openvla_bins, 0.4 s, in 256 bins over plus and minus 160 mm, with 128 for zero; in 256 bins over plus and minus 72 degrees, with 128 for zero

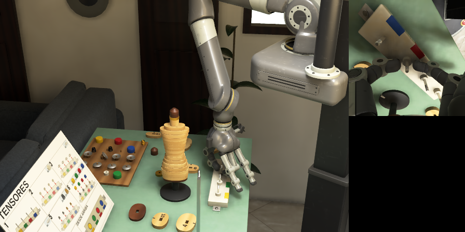R 162 193 1711, 1 89 45, 60 35 -72, 21, tips 0 -23 158, 30 124 157, 0 21 161, -30 122 160. Base. Camera 981, -1 -89 -45

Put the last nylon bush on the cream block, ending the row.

119 91 127 128 130 129 36 128 128 128 128 129 127 128 128 128 128 129 127 128 128 128
